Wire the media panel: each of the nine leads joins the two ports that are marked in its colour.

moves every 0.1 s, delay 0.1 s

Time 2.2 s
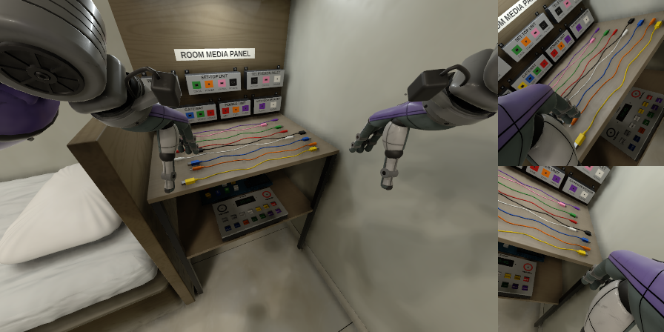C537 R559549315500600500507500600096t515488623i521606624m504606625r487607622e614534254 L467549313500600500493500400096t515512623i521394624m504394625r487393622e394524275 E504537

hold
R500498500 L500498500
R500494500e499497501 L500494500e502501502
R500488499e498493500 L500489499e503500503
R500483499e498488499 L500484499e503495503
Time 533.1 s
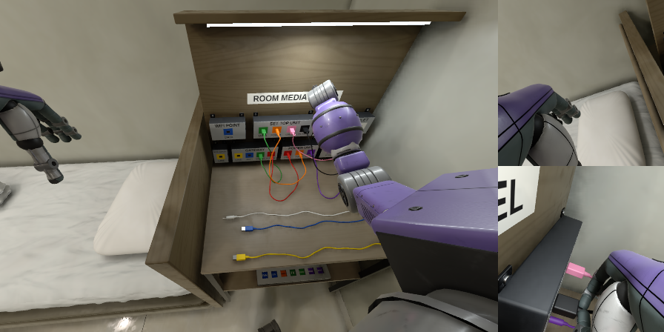C546 R584597387509596526600492495000t516539606i519553608m506545563r490543556e565579305 L419548302500600500545500411096t515512623i521394624m504394625r487393622e385538233 E473546

R496500508500499501500
R497500508500500503500
hold
R497500508500499500500
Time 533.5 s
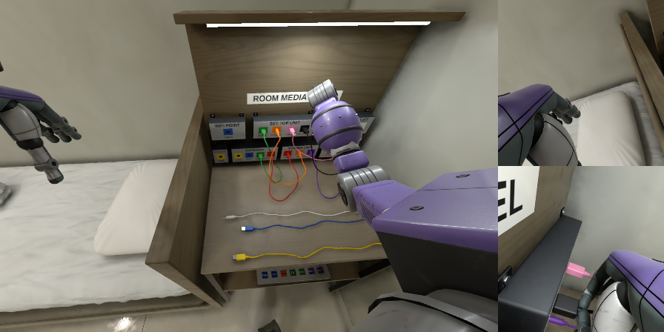C546 R584597387507596526600495494000t516539606i519553608m506545563r490543556e565579306 L419548302500600501545500411096t515512623i521394624m504394625r487393622e385538233 E473546

hold
hold
R497500505501499500500
R498500502
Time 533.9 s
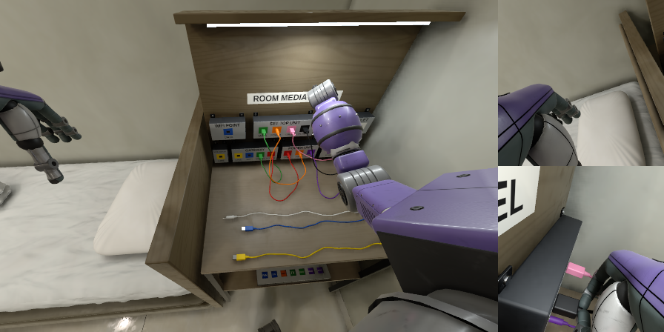C546 R584597387507596526600494494000t516539606i519553608m506545563r490543556e565579306 L419548302500600500545500411096t515512623i521394624m504394625r487393622e385538233 E473546

R499500500
R499500499
R499500499
R499500499
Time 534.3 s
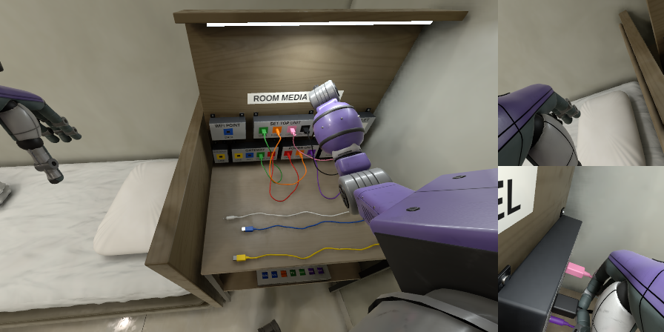C546 R584597386507596527600494495000t517538606i519553608m506545563r490543556e566580304 L419548302500600500545500411096t515512623i521394624m504394625r487393622e385538233 E473546

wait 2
R499500500t502511493i502488492m500500501r500500501
Rt502503498i501498496m500500502r500499504
Rt501494501i499509499m500499507r500499505
R499500501t501490501i498513500r500497507
R500500501t500489501i498513500m500500506r500498507
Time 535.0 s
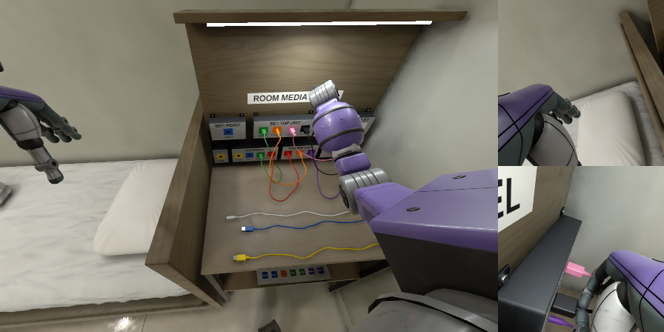C546 R584597386507596527600494495000t517537606i519555607m506545565r490542559e566580304 L419548302500600500545500411096t515512623i521394624m504394625r487393622e385538233 E473546

Rt500490501i499506501m500500505r500499505
Rt500494500m500499505
Rt500500499m500499503
Ri500499500
